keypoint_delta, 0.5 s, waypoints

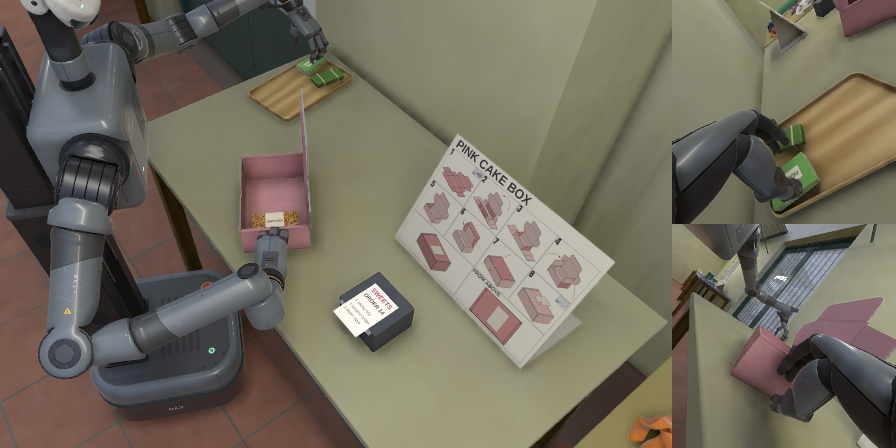R -150 1059 786, 2 79 61, 3 -61 79, 29, tips 17 24 123, 26 70 124, 6 70 125, -15 71 121. L -93 1035 1535, 0 100 -1, -76 0 65, 53, tips 17 -12 124, 27 -81 125, 6 -82 124, -16 -82 121. Base. Camera 1107, 0 77 63, 100 0 0

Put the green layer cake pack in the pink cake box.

R499500500t500500500i500500500m500500500r500500500 L508510515494500502506500502t500500500i500500500m500500500r500499500 B500500500
